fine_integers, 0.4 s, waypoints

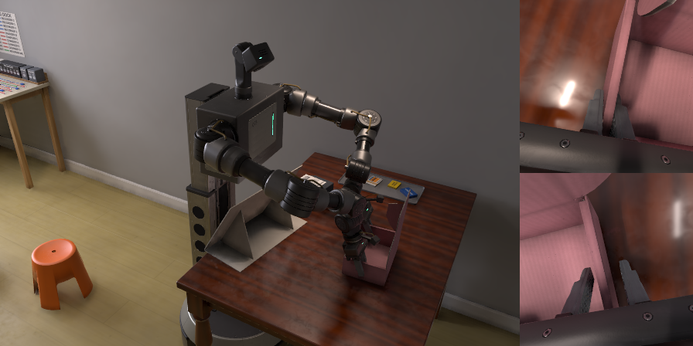R 609 -115 49, 35 2 -94, 5 -100 0, 36. L 568 115 41, 47 3 -88, 6 -100 0, 10. Base. Camera 921 -1432 1184, -42 76 -50, 87 49 1
60925,-11534,4907,-30786,-790,-5505,3588,56797,11493,4147,-30311,-980,-7603,961,0,0,0

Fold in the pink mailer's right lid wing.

59803,-11882,10093,-29601,-3529,-6422,3588,56795,11545,4070,-30304,-972,-7578,900,-6,0,-4
